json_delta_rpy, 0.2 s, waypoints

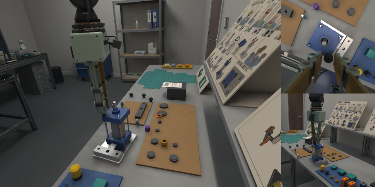R 604 134 987, 0 0 -100, -6 -100 0, 31. Camera 707 -368 1248, 6 91 -42, 99 -9 -5

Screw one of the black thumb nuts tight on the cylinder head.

{"arm": {"position": {"x": -0.1, "y": -0.1, "z": -0.1}, "rotation": {"roll": 0.0, "pitch": 0.0, "yaw": 5.0}}}
